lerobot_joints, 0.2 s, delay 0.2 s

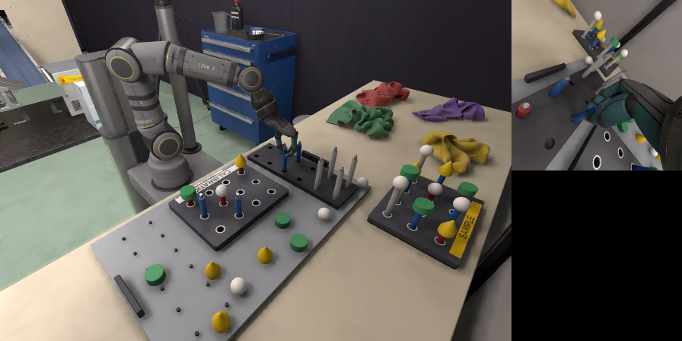R joints -82 -13 -42 115 -36 46 47, 409 199 96, 0 0 -100, 99 17 0, 7, tips 12 29 105, 20 47 106, 5 50 105. Torso joints 431. Base. Camera 799 -297 514, -57 55 -61, 70 71 -1
{"j1.pos": -81.5, "j2.pos": -13.4, "j3.pos": -42.0, "j4.pos": 115.2, "j5.pos": -35.8, "j6.pos": 46.1, "j7.pos": 46.6, "grip.pos": 9, "thumb_x.pos": 12.5, "thumb_y.pos": 29.0, "thumb_z.pos": 104.8, "index_x.pos": 20.5, "index_y.pos": 47.1, "index_z.pos": 105.6, "middle_x.pos": 5.0, "middle_y.pos": 50.2, "middle_z.pos": 105.0, "t1.pos": 430.8, "forward.pos": 0.0, "left.pos": 0.0, "turn_left.pos": 0.0}

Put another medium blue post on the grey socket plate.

{"j1.pos": -75.9, "j2.pos": -29.7, "j3.pos": -39.6, "j4.pos": 121.1, "j5.pos": -42.1, "j6.pos": 53.3, "j7.pos": 41.9, "grip.pos": 0, "thumb_x.pos": 13.5, "thumb_y.pos": 34.3, "thumb_z.pos": 103.7, "index_x.pos": 19.5, "index_y.pos": 43.7, "index_z.pos": 104.9, "middle_x.pos": 4.9, "middle_y.pos": 49.0, "middle_z.pos": 104.7, "t1.pos": 430.8, "forward.pos": 0.0, "left.pos": 0.0, "turn_left.pos": 0.0}
